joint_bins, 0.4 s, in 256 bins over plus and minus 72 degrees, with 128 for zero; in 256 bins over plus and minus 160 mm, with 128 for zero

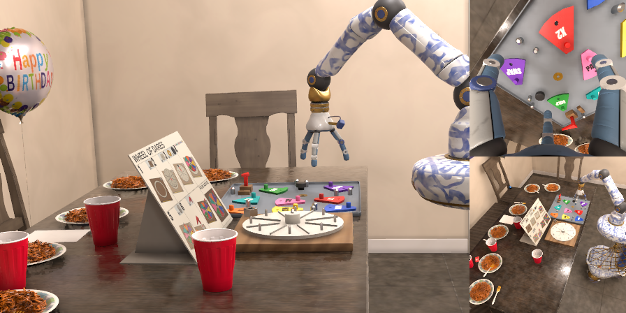R joints 28 41 -7 92 6 48 -55, 489 -278 888, 0 0 -100, 96 29 0, 142, tips 0 -82 147, 71 41 146, -71 41 146. Torso joints 538. Base. Camera 384 2110 1292, 16 -97 -16, -99 -15 -5

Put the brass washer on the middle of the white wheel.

128 128 128 128 128 128 128 255 128 128 128 128 128 128 128 128 128 128 119 86 128
